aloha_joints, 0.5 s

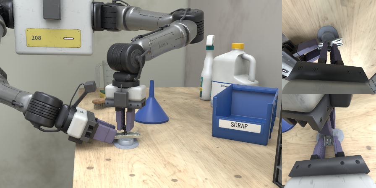R joints 55 -6 -66 48 111 -49 104, 564 219 26, -9 91 -39, 99 10 0, 27. L joints 84 44 -101 91 85 -75 -152, 559 261 49, 0 0 -100, 35 94 0, 13. Torso joints 361. Camera 1316 222 277, -98 10 -19, 10 99 2
[1.458, 0.772, -1.761, 1.595, 1.475, -1.306, -2.649, 0.14, 0.959, -0.108, -1.155, 0.834, 1.930, -0.851, 1.807, 0.28, 0.361]

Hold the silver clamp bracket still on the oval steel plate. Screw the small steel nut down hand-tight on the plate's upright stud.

[1.456, 0.774, -1.758, 1.596, 1.474, -1.308, -2.599, 0.30, 0.959, -0.108, -1.154, 0.833, 1.930, -0.852, 1.806, 0.23, 0.361]
